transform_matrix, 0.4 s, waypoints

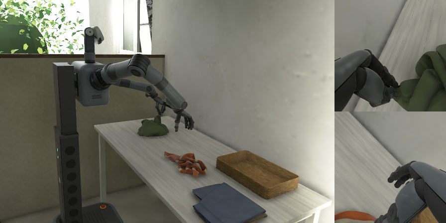R 516 -365 1004, -1 1 -100, 98 20 -1, 79, tips 17 -1 124, 28 94 125, 6 94 125, -17 94 121. L 682 212 935, 0 0 -100, -72 69 0, 0, tips 15 -35 123, 24 -49 124, 6 -49 125, -13 -48 121. Base. Camera -393 -1690 1548, 50 83 -27, 86 -50 4
right matrix: -0.202 0.979 -0.012 0.516 0.979 0.202 0.007 -0.365 0.010 -0.010 -1.000 1.004; gripper: 0.079; thumb: 0.017 -0.001 0.124; index: 0.028 0.094 0.125; middle: 0.006 0.094 0.125; ring: -0.017 0.094 0.121
left matrix: -0.693 -0.721 0.000 0.682 -0.721 0.693 -0.003 0.212 0.002 -0.002 -1.000 0.935; gripper: 0.000; thumb: 0.015 -0.035 0.123; index: 0.024 -0.049 0.124; middle: 0.006 -0.049 0.125; ring: -0.013 -0.048 0.121
base: 0.000 0.000 0.000

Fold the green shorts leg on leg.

right matrix: -0.202 0.979 -0.011 0.516 0.979 0.202 0.007 -0.366 0.009 -0.010 -1.000 1.004; thumb: 0.017 -0.002 0.124; middle: 0.006 0.094 0.124
left matrix: -0.634 -0.773 0.031 0.676 -0.773 0.633 -0.031 0.220 0.004 -0.044 -0.999 0.983; thumb: 0.022 -0.073 0.104; index: 0.022 -0.026 0.112; middle: 0.006 -0.037 0.118; ring: -0.012 -0.048 0.121
